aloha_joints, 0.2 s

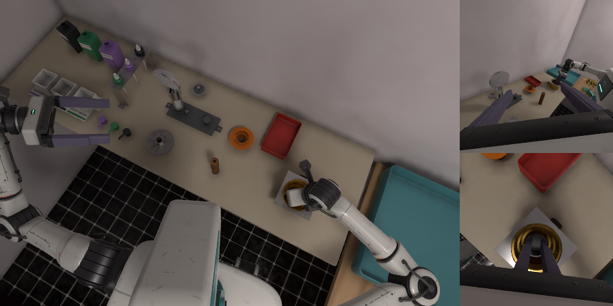R joints 77 51 -73 121 -99 92 38, 422 -182 40, 15 9 -98, 49 -87 0, 23. L joints -4 68 54 99 -46 93 -17, 365 384 329, 47 -83 -30, -76 -55 35, 128. Torso joints 309. Camera 158 -24 992, 33 11 -94, 34 -94 1
[-0.071, 1.194, 0.949, 1.734, -0.805, 1.628, -0.298, 1.00, 1.347, 0.896, -1.270, 2.112, -1.734, 1.611, 0.668, 0.18, 0.309]

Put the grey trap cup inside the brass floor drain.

[-0.070, 1.194, 0.950, 1.734, -0.805, 1.628, -0.298, 1.00, 1.335, 0.898, -1.277, 2.113, -1.748, 1.599, 0.666, 0.21, 0.309]
